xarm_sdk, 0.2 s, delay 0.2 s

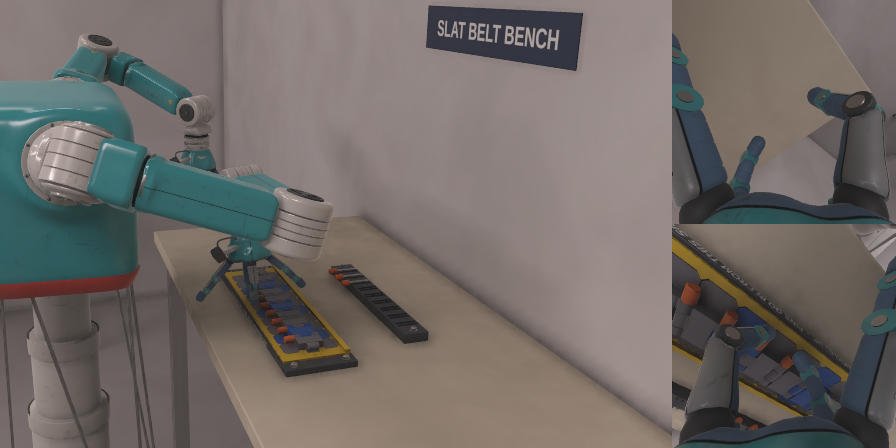R 339 -69 38, 6 -7 -100, 9 99 -6, 29, tips 0 -20 123, 96 0 109, 0 22 124, -96 0 109. L 326 399 106, 1 0 -100, -100 -1 -1, 62, tips 0 37 123, 97 0 108, 0 -38 123, -96 0 108. Base. Camera 8 -1377 586, 34 90 -29, 94 -35 3
right.set_servo_cartesian([338.9, -68.6, 38.1, -176.3, 4.1, 175.0])
right.set_gripper_position(193)
right.move_thumb(0.0, -20.3, 122.9)
right.move_index(96.2, 0.0, 108.6)
right.move_middle(0.0, 21.7, 123.6)
right.move_ring(-95.6, 0.0, 108.8)
left.set_servo_cartesian([325.7, 398.8, 105.5, -179.6, 0.0, -89.2])
left.set_gripper_position(417)
left.move_thumb(0.0, 37.5, 122.8)
left.move_index(96.6, 0.0, 108.1)
left.move_middle(0.0, -37.8, 123.1)
left.move_ring(-96.4, 0.0, 108.1)
base.move(0.0, 0.0, 0.0)

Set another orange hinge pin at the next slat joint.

right.set_servo_cartesian([377.4, -57.8, 61.1, -178.4, 4.2, 175.9])
right.set_gripper_position(187)
right.move_thumb(0.0, -20.4, 122.9)
right.move_index(96.5, 0.0, 108.7)
right.move_middle(0.0, 20.6, 123.6)
right.move_ring(-95.4, 0.0, 108.7)
left.set_servo_cartesian([325.4, 398.9, 105.7, -179.6, 0.0, -89.2])
left.move_index(96.9, 0.0, 108.5)
left.move_middle(0.0, -38.2, 123.1)
left.move_ring(-96.9, 0.0, 107.7)
base.move(-0.1, 0.0, 0.0)
